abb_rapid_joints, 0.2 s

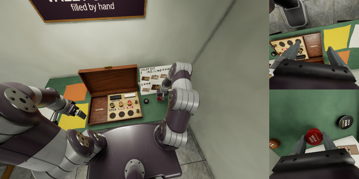R joints 21 40 37 84 0 18 -11, 424 -327 885, 2 -1 -100, 18 98 0, 55. L joints 35 -12 21 131 0 39 -55, 250 320 1125, 1 1 -100, 34 94 1, 94. Torso joints 806. Base. Head -8 55. Camera 13 -11 1671, 57 -8 -82, -14 -99 0
T_ROB_R: MoveAbsJ [20.8,39.7,37.4,83.9,-0.1,18.0,-10.6], vmax, fine, tool0;
T_ROB_R: g_MoveTo 55.4;
T_ROB_L: MoveAbsJ [34.8,-11.6,21.5,130.6,-0.1,39.0,-54.7], vmax, fine, tool0;
T_ROB_L: g_MoveTo 94.0;
Set_torso [806.2];
Set_base [0.0,0.0,0.0];
Set_head [-8.0,55.0];

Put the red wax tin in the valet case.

T_ROB_R: MoveAbsJ [18.8,33.4,37.5,88.8,-0.3,19.4,-7.7], vmax, fine, tool0;
T_ROB_R: g_MoveTo 49.6;
T_ROB_L: MoveAbsJ [34.8,-11.5,21.5,130.5,-0.1,39.0,-54.8], vmax, fine, tool0;
Set_base [0.2,-0.2,0.0];
